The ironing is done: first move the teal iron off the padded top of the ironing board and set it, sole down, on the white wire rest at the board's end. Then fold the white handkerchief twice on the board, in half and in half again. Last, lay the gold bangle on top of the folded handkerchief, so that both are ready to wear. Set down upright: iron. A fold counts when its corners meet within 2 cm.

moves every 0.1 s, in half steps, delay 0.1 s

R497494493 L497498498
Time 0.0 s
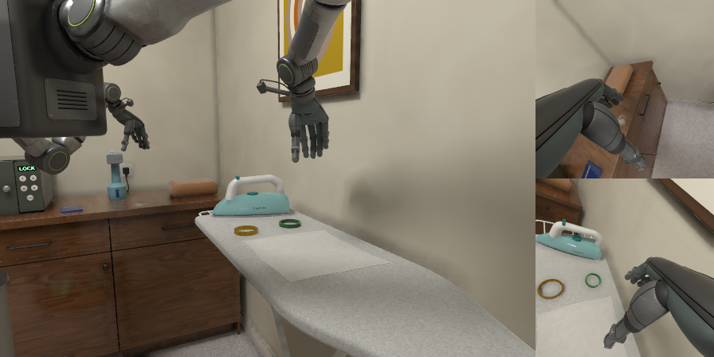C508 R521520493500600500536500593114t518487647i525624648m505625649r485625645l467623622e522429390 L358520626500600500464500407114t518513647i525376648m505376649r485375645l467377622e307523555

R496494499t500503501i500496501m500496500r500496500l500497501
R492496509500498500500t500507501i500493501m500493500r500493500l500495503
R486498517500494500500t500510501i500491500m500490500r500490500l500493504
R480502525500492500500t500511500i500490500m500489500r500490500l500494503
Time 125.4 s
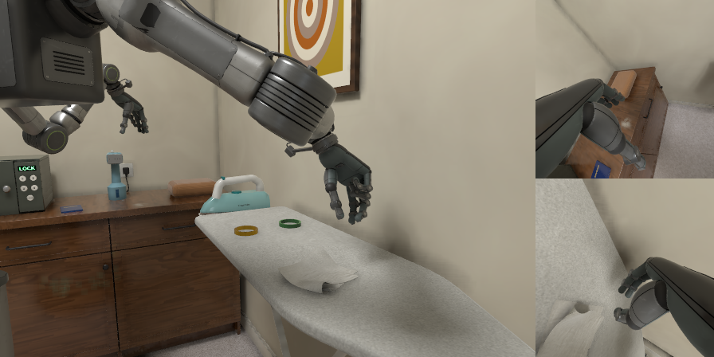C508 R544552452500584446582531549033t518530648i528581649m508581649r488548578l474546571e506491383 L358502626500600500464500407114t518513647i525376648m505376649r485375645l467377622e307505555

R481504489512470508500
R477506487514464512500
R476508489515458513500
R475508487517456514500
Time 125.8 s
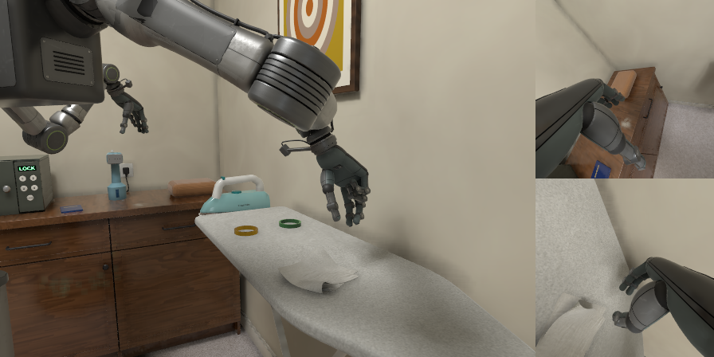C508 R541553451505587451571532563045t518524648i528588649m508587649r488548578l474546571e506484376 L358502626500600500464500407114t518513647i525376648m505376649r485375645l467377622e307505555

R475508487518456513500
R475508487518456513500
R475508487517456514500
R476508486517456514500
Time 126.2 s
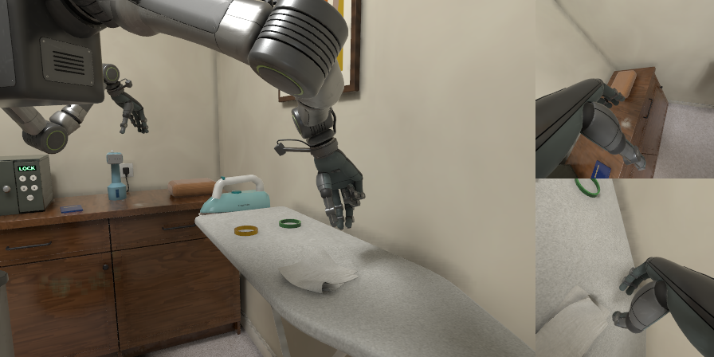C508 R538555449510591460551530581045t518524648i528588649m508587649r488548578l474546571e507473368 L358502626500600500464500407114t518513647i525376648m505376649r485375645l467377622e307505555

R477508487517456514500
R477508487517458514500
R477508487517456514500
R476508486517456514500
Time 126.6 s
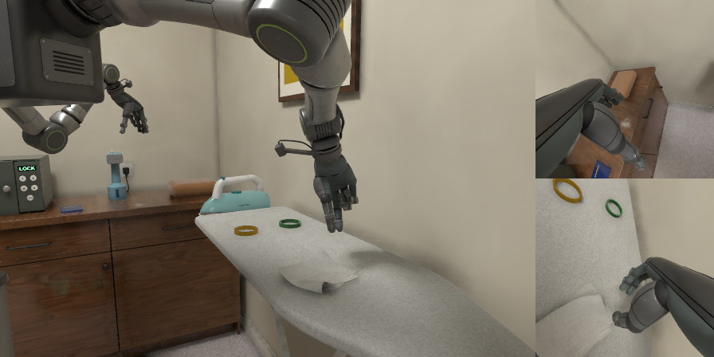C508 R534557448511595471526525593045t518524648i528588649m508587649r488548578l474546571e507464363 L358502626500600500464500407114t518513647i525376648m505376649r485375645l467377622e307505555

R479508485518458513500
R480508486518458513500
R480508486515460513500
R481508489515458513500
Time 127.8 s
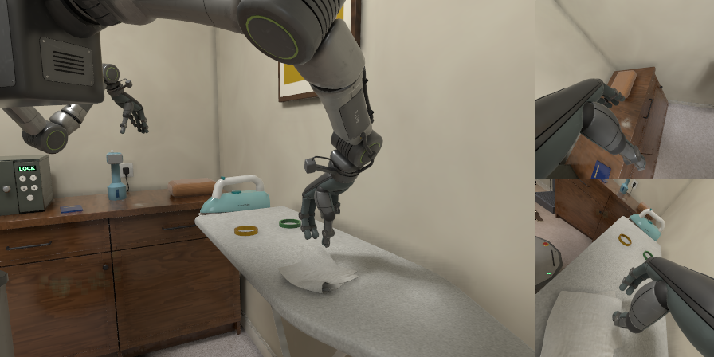C508 R526562444500600500462500592045t518524648i528588649m508587649r488548578l474546571e504464359 L358502626500600500464500407114t518513647i525376648m505376649r485375645l467377622e307505555

hold
hold
R497512498
R496526499
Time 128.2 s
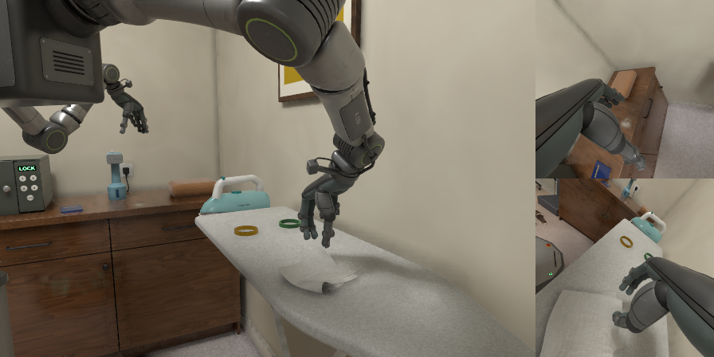C508 R525562444500600500460500592045t518524648i528588649m508587649r488548578l474546571e504465360 L358502626500600500464500407114t518513647i525376648m505376649r485375645l467377622e307505555

R494542498500498500500
R494548498
R493546495
R494538498498500499500
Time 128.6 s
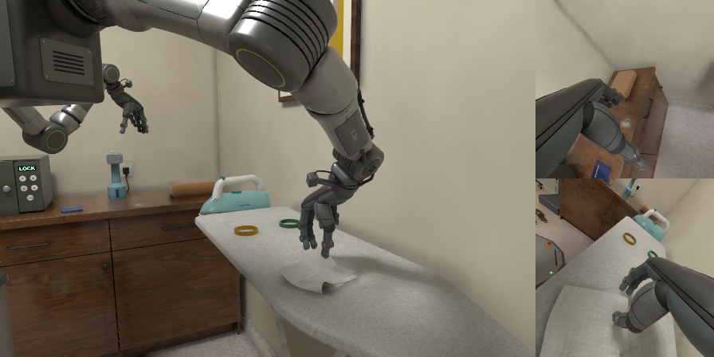C508 R525569444500600500459499591045t518524648i528588649m508587649r488548578l474546571e501472360 L358502626500600500464500407114t518513647i525376648m505376649r485375645l467377622e307505555

R495524497
R496510499
R497500498500500500500
hold
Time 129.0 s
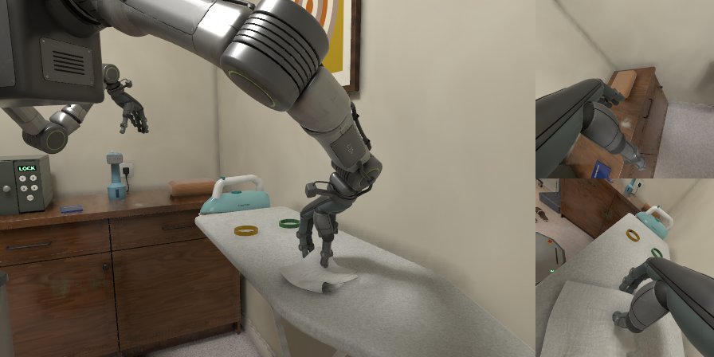C508 R525574444500600500459500591045t518524648i528588649m508587649r488548578l474546571e499478361 L358502626500600500464500407114t518513647i525376648m505376649r485375645l467377622e307505555

R498498499
hold
R497498501t500504500i500496500m500496500
R496498502t500505500i500494500m500495500
R495496504t500505500m500495500
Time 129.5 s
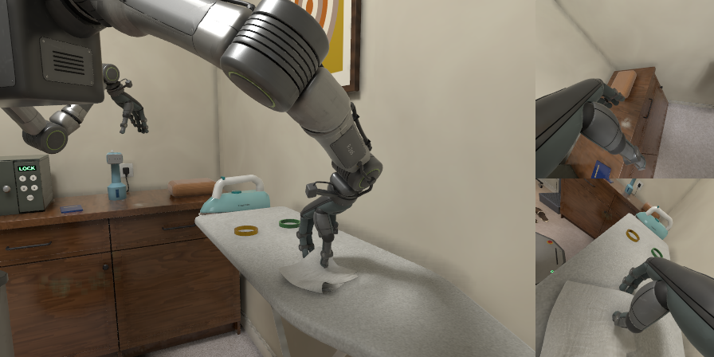C508 R525574444500600500459500591044t518525648i528587649m508587649r488548578l474546571e499479361 L358502626500600500464500407114t518513647i525376648m505376649r485375645l467377622e307505555

R495496504t500504500i500494500m500495500
R495496504t500503500i500494500m500495500
R495498504t500503500i500494500m500495500
R494498505t500503500i500494500m500494500
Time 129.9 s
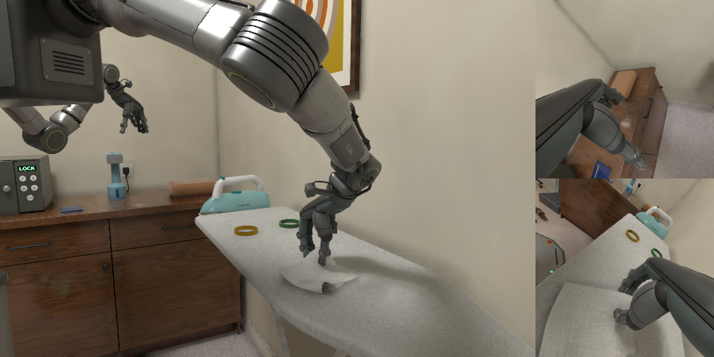C508 R524574445500600500459500591031t518530648i528579650m508580649r488548578l474546571e499479361 L358502626500600500464500407114t518513647i525376648m505376649r485375645l467377622e307505555

R494498505t500503500i500494500m500494500
Rt500504500i500494500m500494500
R497498505t499504500i500494499m500494499
R497498505t499504500i500494500m500494500
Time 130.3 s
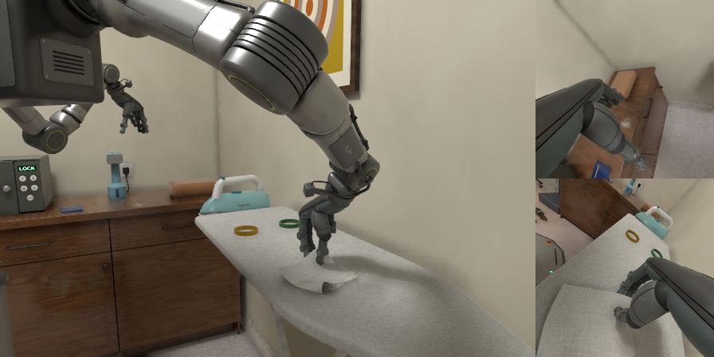C508 R524574446500600500459500591020t518534648i528571650m508573649r488548578l474546571e499480361 L358502626500600500464500407114t518513647i525376648m505376649r485375645l467377622e307505555

R494496505t500504500i500494500m500495500
R495496504t500504500i500495500m500495500
R495496504t500505500i500494500m500495500
R495498504t500505500i500494500m500495500
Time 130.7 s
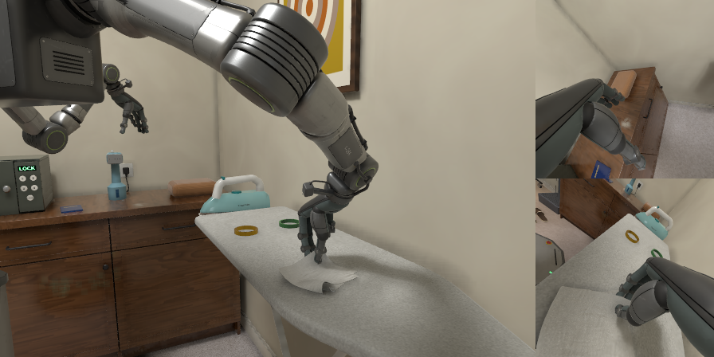C508 R523574447500600500459500591008t518539648i528564650m508566649r488548578l474546571e499480362 L358502626500600500464500407114t518513647i525376648m505376649r485375645l467377622e307505555

R494498505t500505500i500494499m500495500
Rt500505500m500494500
Rt500506500
R497498501498498499500t500507499
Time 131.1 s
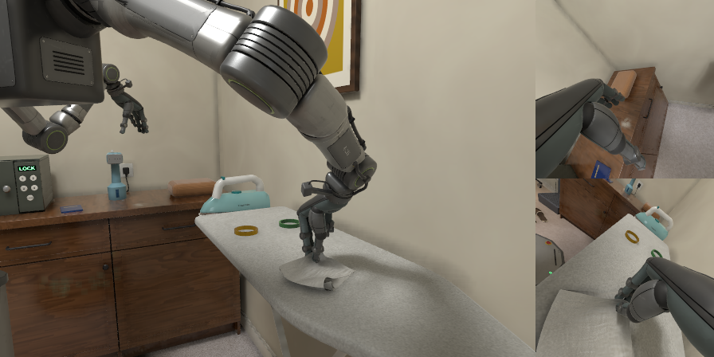C508 R523574447500600500459500591000t518543648i529559649m508560650r488548578l474546571e499481362 L358502626500600500464500407114t518513647i525376648m505376649r485375645l467377622e307505555

R496498502495496497500t500506498i499497499m499497498
R494498505490494493500t501511497i498494498m499494497r500500498l501500498
R494498508484490489500t501516495i497492497m499492496r500500496l501500497
R492496512477488487500t502517495i497492497m499492496
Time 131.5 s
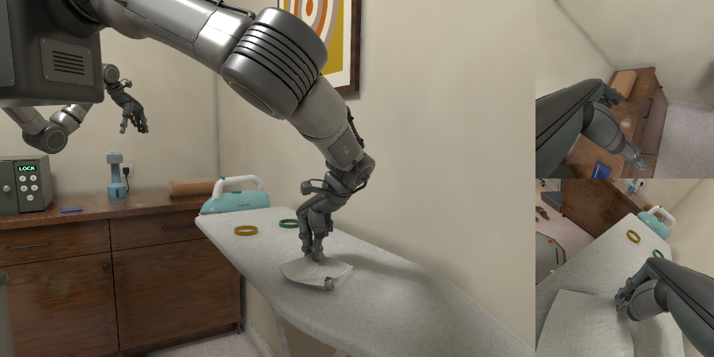C508 R523574448501600497458503590000t518543649i529559649m507559650r488548578l475546571e499481363 L358502626500600500464500407114t518513647i525376648m505376649r485375645l467377622e307505555

R492496512474484485500r500500497l501501497
R491498513473484483500r500500497l501501497
R489498512473484483500r500500497
R489498512473484483500r500501497l500500497
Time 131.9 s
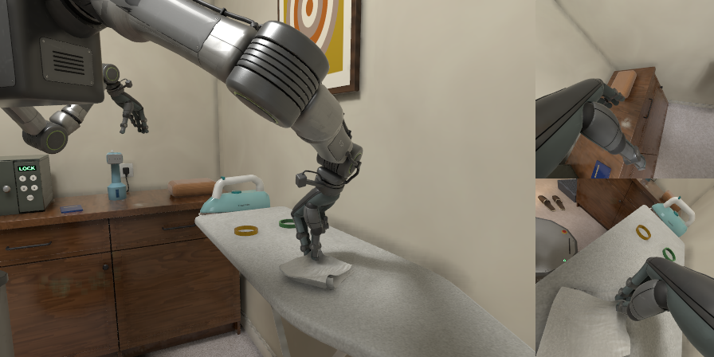C508 R522574449510598484451518585000t518544649i528559649m507558650r488548573l475547567e500484367 L358502626500600500464500407114t518513647i525376648m505376649r485375645l467377622e307505555

R490498510471482482500r500501497l500500497
R492498512474484482500r500501497
R492498512475484483500r499501497l500501497
R494498508480488486500r499501497
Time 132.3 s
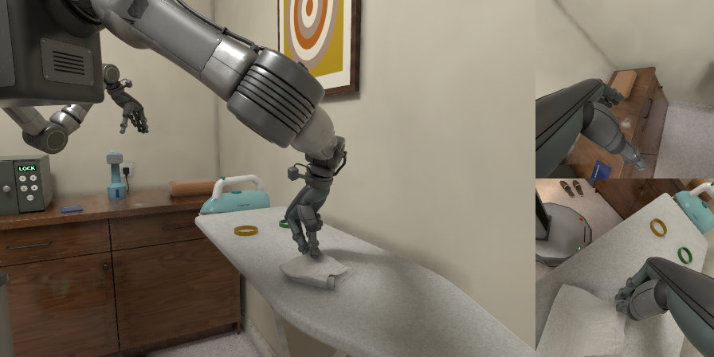C508 R521574451522593471446536576000t518544649i528559649m507558650r489549570l475547563e499492373 L358502626500600500464500407114t518513647i525376648m505376649r485375645l467377622e307505555

R494496505486492493500
R495498504491496496500r500502499l500501499
hold
Rr500501499
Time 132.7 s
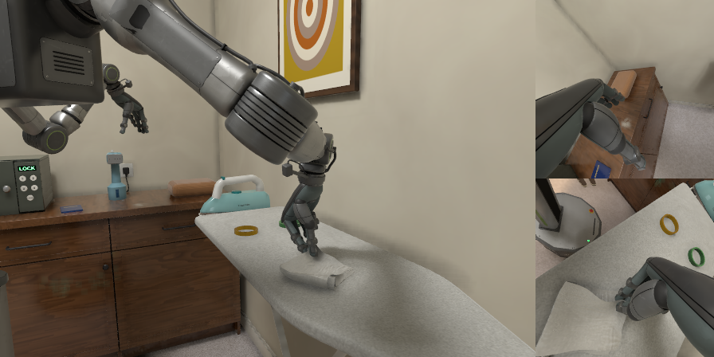C508 R521573452529589464444546569000t518544649i528559649m507558650r488550567l474549561e498497378 L358502626500600500464500407114t518513647i525376648m505376649r485375645l467377622e307505555

hold
hold
hold
R496498495501504498500
R496498492501508498500
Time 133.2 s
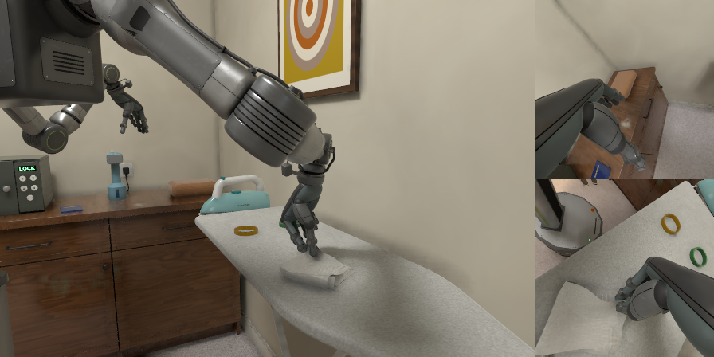C508 R521574452529588463444547568000t518544649i528559649m507558650r488551566l474549560e498498378 L358502626500600500464500407114t518513647i525376648m505376649r485375645l467377622e307505555

R496498488500514500500
R496498485500518500500
R496498485500518500500
R495498487500516500500
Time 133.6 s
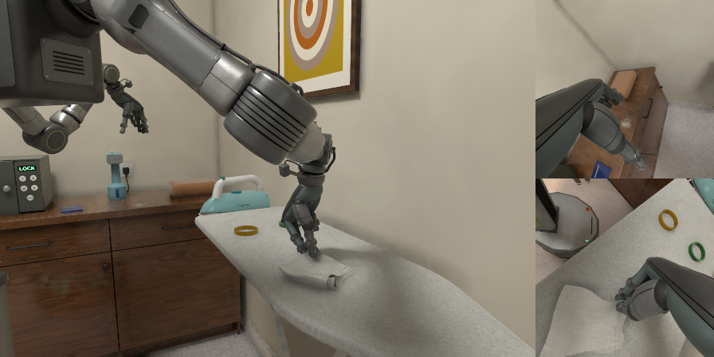C508 R521574450526588461450547573000t518544649i528559649m507558650r488551566l474549560e498497377 L358502626500600500464500407114t518513647i525376648m505376649r485375645l467377622e307505555

hold
hold
hold
hold
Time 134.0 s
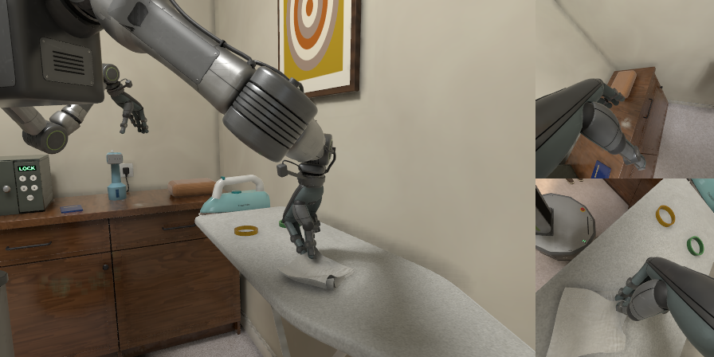C508 R520574449524588459454547575000t518544649i528559649m507558650r488551566l474549560e497496375 L358502626500600500464500407114t518513647i525376648m505376649r485375645l467377622e307505555

Rt501515495i499494498m500494496r500500501l500500501
R497496501t501505497i500504500m501504498r500498505l501499504
R494496501t500494499i501515500m500515499r500497510l501498508
R493494503t500489500i500518500m500516500r500499507l501498505
R492494504t500488501i500516499m500515501r500499503
R494494505r500500502l500500502
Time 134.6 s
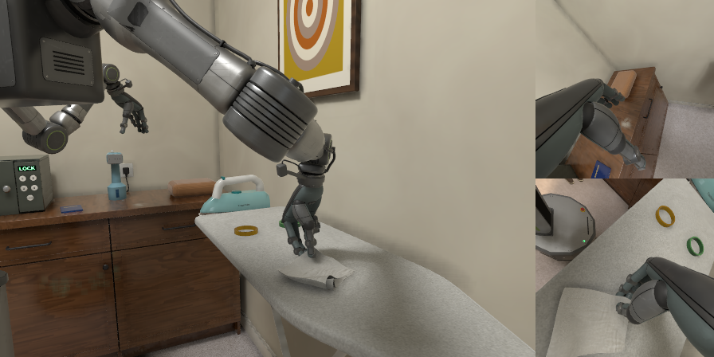C508 R520574449524588459454547575012t518540648i528569650m507571649r488548575l475547567e497496375 L358502626500600500464500407114t518513647i525376648m505376649r485375645l467377622e307505555

R494494505t500498500i500503500m500503500l500500502
R494494505r500500503
R486490513l500500502
R478484521
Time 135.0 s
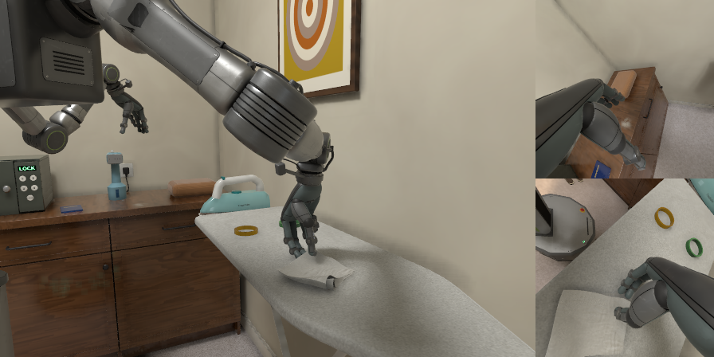C508 R519573450524588459454547575027t518533648i528578649m508578649r488548577l474547569e497496376 L358502626500600500464500407114t518513647i525376648m505376649r485375645l467377622e307505555

R468478536r500500501
R461474549503500499500
R451472568508502503500
R442472584514504507500
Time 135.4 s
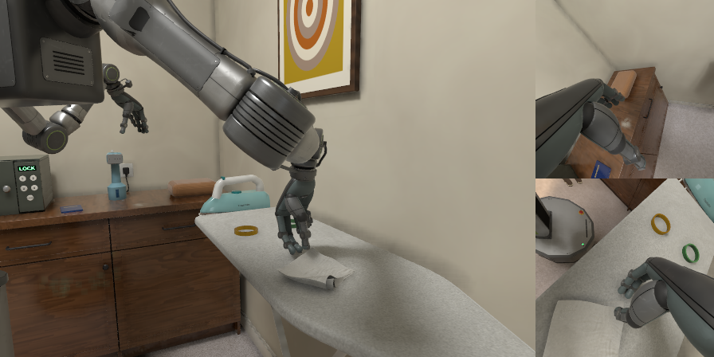C508 R515570455524588460454547575027t518533648i528578649m508578649r488548578l474547570e497499379 L358502626500600500464500407114t518513647i525376648m505376649r485375645l467377622e307505555

R435474601522506510500
R430476612525508513500
R428478618529508515500
R427478620529508515500
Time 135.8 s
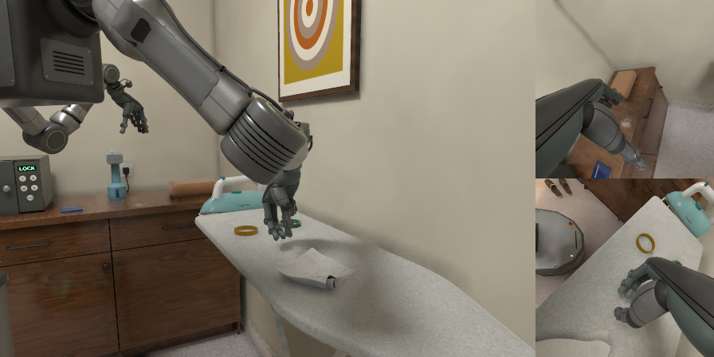C508 R505567471519593468454537581027t518533648i528578649m508578649r488548579l474547570e494507387 L358502626500600500464500407114t518513647i525376648m505376649r485375645l467377622e307505555

R427478620529508515500
R427478620529510515500
R428480618531510514500
R429484616530508513500
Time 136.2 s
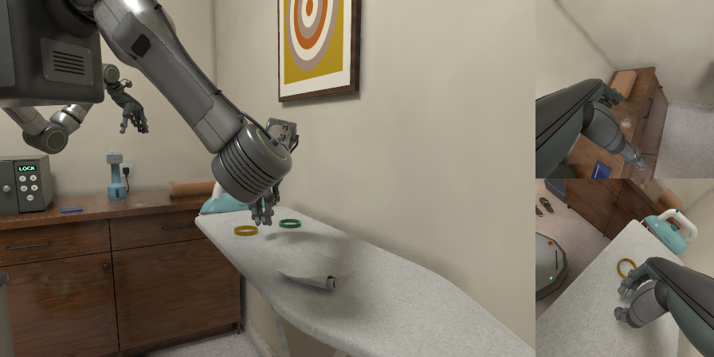C508 R493564492509598483456520588027t518533648i528578649m508578649r488548579l474547570e489516398 L358502626500600500464500407114t518513647i525376648m505376649r485375645l467377622e307505555

R435494611525506513500
R441506603519504508500
R451518588
R460524572506502502500
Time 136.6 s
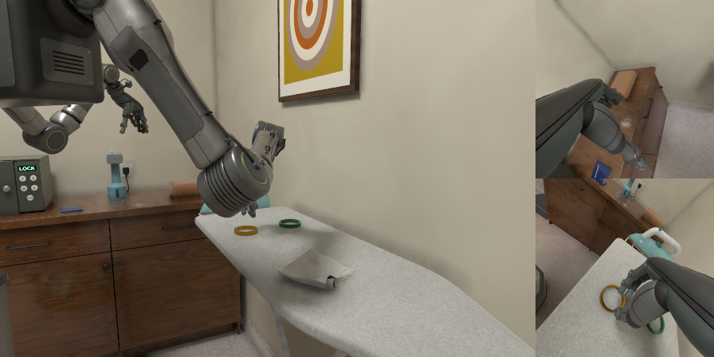C508 R482563511502600497459504591027t518533648i528578649m508578649r488548579l474547570e480526410 L358502626500600500464500407114t518513647i525376648m505376649r485375645l467377622e307506555

R474518545
hold
hold
hold
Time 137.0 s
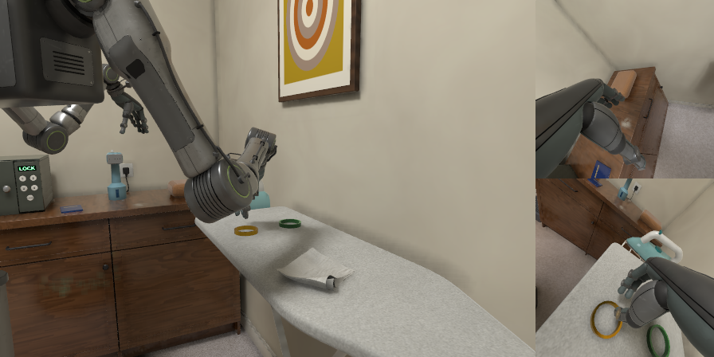C508 R477566521501600499460501592027t518533648i528578649m508578649r488548579l474547570e472531419 L358502626500600500464500407114t518513647i525376648m505376649r485375645l467377622e307506555

hold
hold
hold
hold
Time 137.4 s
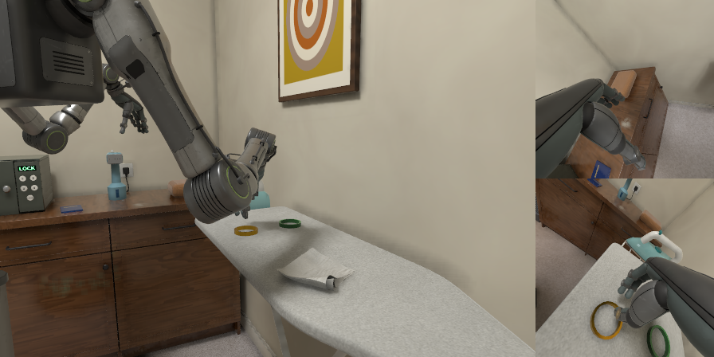C508 R477566521501600499460501592027t518533648i528578649m508578649r488548579l474547570e472531419 L358502626500600500464500407114t518513647i525376648m505376649r485375645l467377622e307506555

R501500498
hold
hold
R500498500
hold
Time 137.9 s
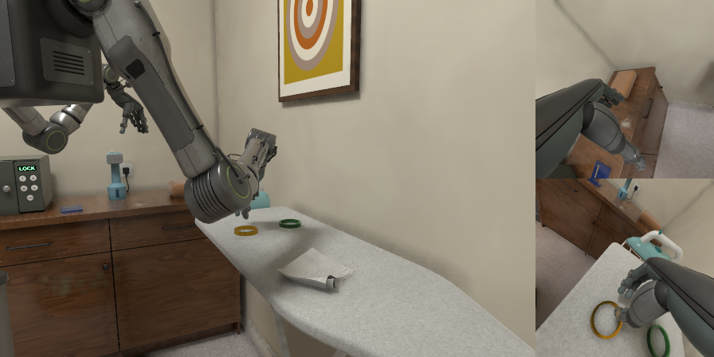C508 R478566521501600499460501592027t518533648i528578649m508578649r488548579l474547570e472531419 L358502626500600500464500407114t518513647i525376648m505376649r485375645l467377622e307506555

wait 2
R509490480500498500500
R522482457498494499500
R540474425497490498500
R554472401497488498500
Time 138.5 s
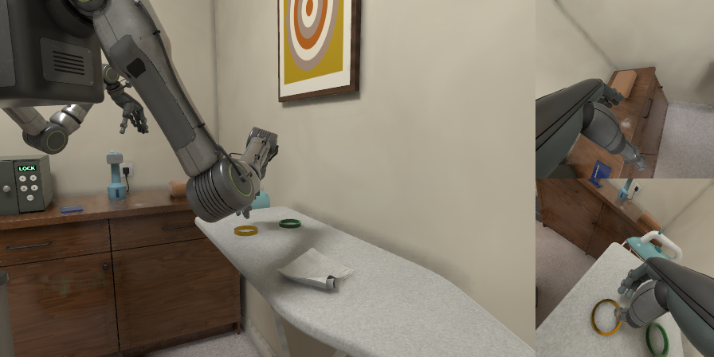C508 R479565519501600499459501591027t518533648i528578649m508578649r488548579l474547570e475530417 L358502626500600500464500407114t518513647i525376648m505376649r485375645l467377622e307506555

R564474386495488497500
R569480380494486498500
R571488376494486498500
R569492375494486498500
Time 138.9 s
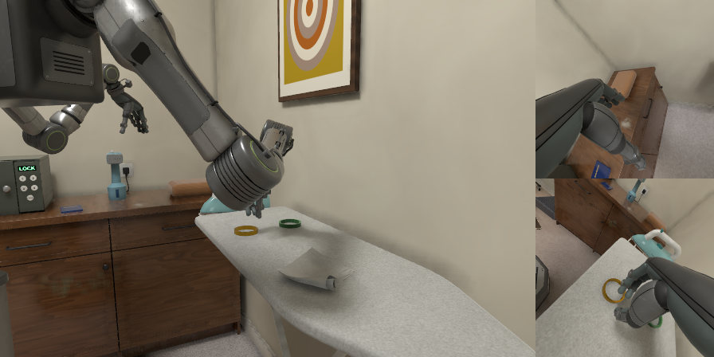C508 R489561502503600497452504588027t518533648i528578649m508578649r488548579l474547570e488518401 L358502625500600500464500407114t518513647i525376648m505376649r485375645l467377622e307506555

R569496375495486497500
R569498375495486497500
R569498375495486497500
R569498375494486498500
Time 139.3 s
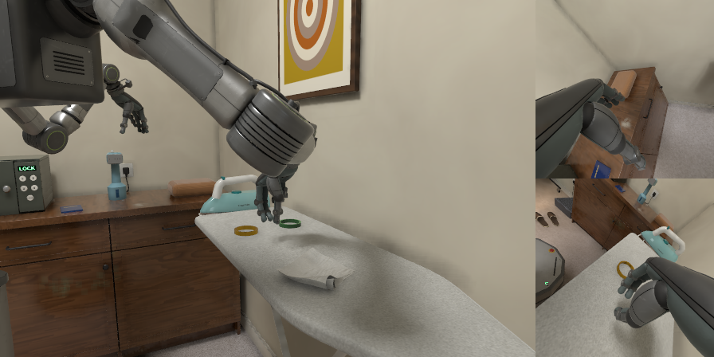C508 R501561481505600494445507583027t518533648i528578649m508578649r488548579l474547570e498500383 L358502626500600500464500407114t518513647i525376648m505376649r485375645l467377622e307505555

R570498374492486497500
R569498375493486495500
R566498383495486497500
R560496393495488497500
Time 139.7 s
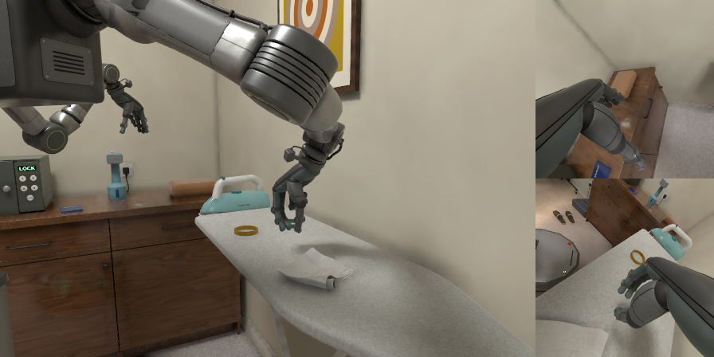C508 R513561461507599492439511578027t518533648i528578649m508578649r488548579l474547570e504481370 L358502626500600500464500407114t518513647i525376648m505376649r485375645l467377622e307505555

R546496415497490498500
R532496440497492498500
R518498466
hold
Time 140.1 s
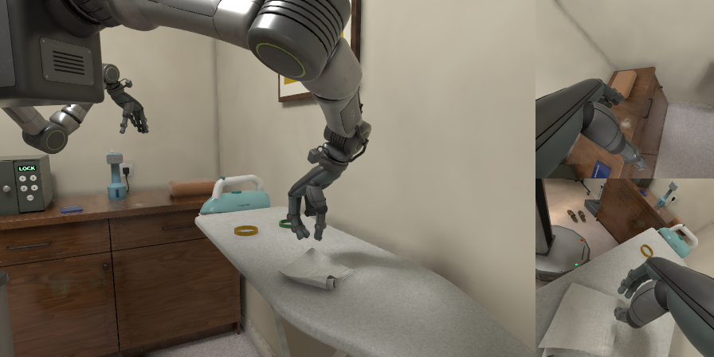C508 R522561446508599491434513574027t518533648i528578649m508578649r488548579l474547570e507468365 L358502625500600500464500407114t518513647i525376648m505376649r485375645l467377622e307505555

hold
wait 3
R497496498
R494496498
hold
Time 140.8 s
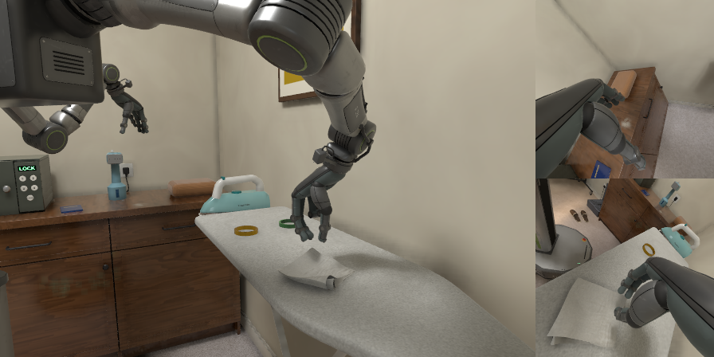C508 R523561444509599490434513573027t518533648i528578649m508578649r488548579l474547570e507467365 L358502626500600500464500407114t518513647i525376648m505376649r485375645l467377622e307505555

hold
hold
hold
R499514497505500503500
R501530498507500507500
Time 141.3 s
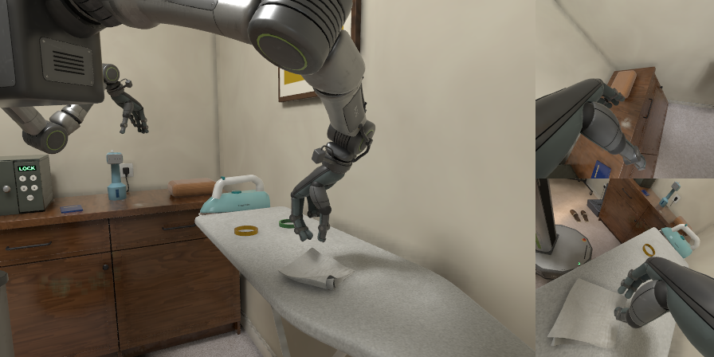C508 R523561444509599490434514573027t518533648i528578649m508578649r488548579l474547570e507467365 L358502626500600500464500407114t518513647i525376648m505376649r485375645l467377622e307505555

R501544498510500510500
R500546500510500510500
R497540501
R494532501
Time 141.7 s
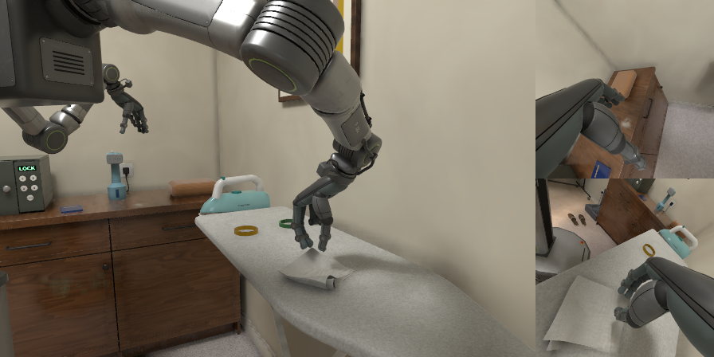C508 R523567444504600495433507574027t518533648i528578649m508578649r488548579l474547570e504475365 L358502626500600500464500407114t518513647i525376648m505376649r485375645l467377622e307505555

R493526503
R493524503
R493522503
R492520502
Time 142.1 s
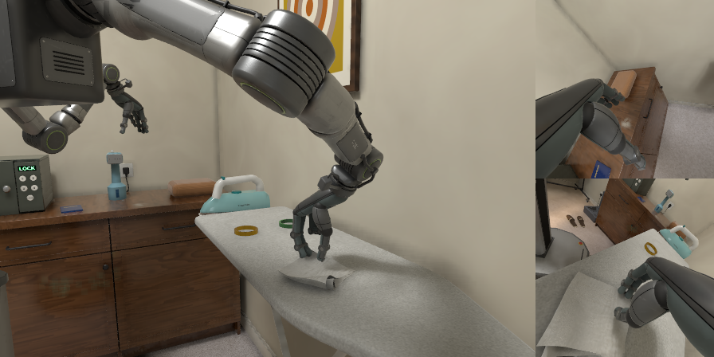C508 R523572444503600496433505574027t518533648i528578649m508578649r488548579l474547570e502481366 L358502626500600500464500407114t518513647i525376648m505376649r485375645l467377622e307505555

R494512501
hold
hold
hold
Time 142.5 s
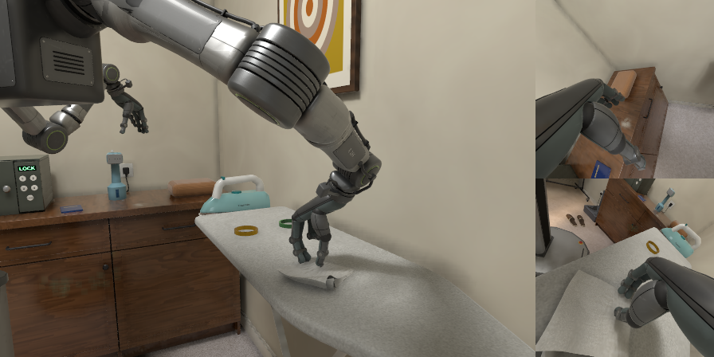C508 R522575445503600496433505574027t518533648i528578649m508578649r488548579l474547570e500484367 L358502626500600500464500407114t518513647i525376648m505376649r485375645l467377622e307505555

R496476502
R492456509
R478440531500504500500
R464440555500508500500
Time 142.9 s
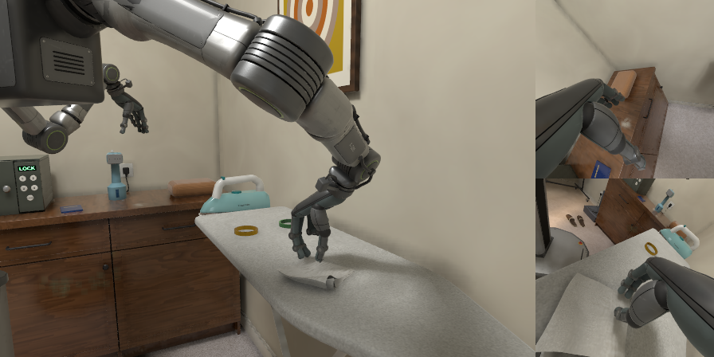C508 R522571446503600496433505574027t518533648i528578649m508578649r488548579l474547570e501482367 L358502626500600500464500407114t518513647i525376648m505376649r485375645l467377622e307505555

R446456582502512501500
R436472599503514499500
R429486609504514501500
R427490612503514499500
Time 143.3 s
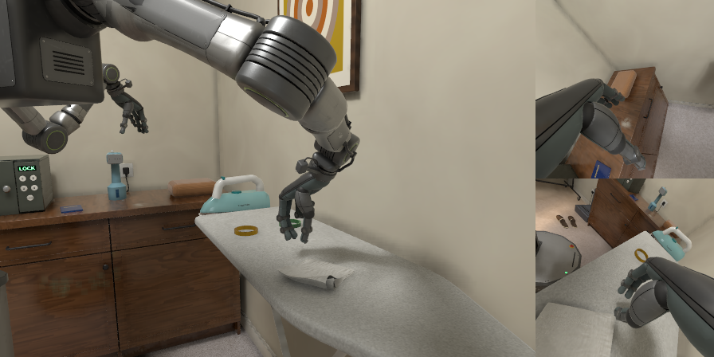C508 R513565459503600496438505578027t518533648i528578649m508578649r488548579l474547570e503481369 L358502626500600500464500407114t518513647i525376648m505376649r485375645l467377622e307505555

R427492612503516502500
R427492612502516501500
R427492612503516502500
R428492615503516499500
